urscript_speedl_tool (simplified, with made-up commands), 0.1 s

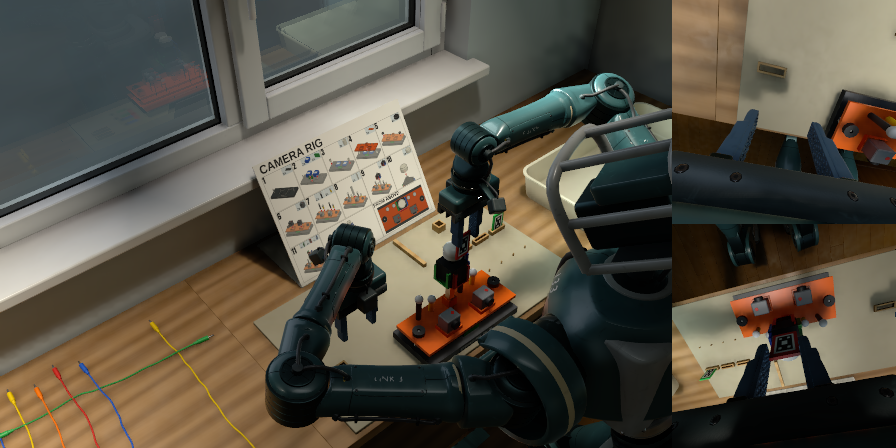R 197 917 1011, 0 100 0, -80 0 -61, 33. L -14 1028 894, 0 100 0, 79 0 61, 58. Base. Camera 1188, -3 65 76, 100 5 0

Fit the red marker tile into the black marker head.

right: speedl(in_tool([0.004, 0.007, 0.079, 0.00, 0.00, 0.00]), a=5)
right: rq_move(197)
left: speedl(in_tool([0.000, 0.000, 0.000, 0.00, 0.00, 0.00]), a=5)
left: rq_move(121)
set_base([0.000, 0.000, 0.00])
